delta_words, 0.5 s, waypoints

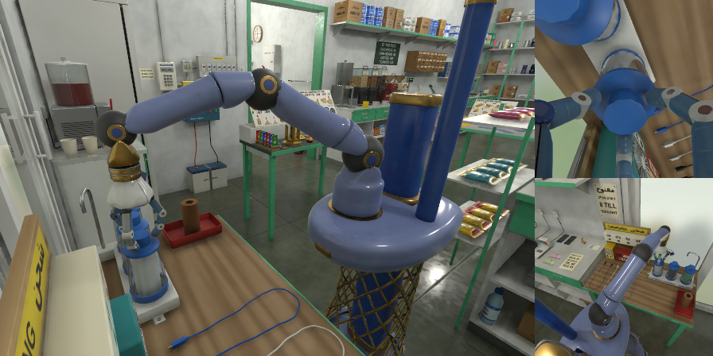R -296 360 532, 1 100 1, 93 -1 -36, 53, tips 0 -35 146, 30 17 147, -30 17 147. Base. Camera 559, 0 37 93, 100 -1 0

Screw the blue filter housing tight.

R right 1 ccw 40 close 18t500510500i491495500m510494500 B500500500
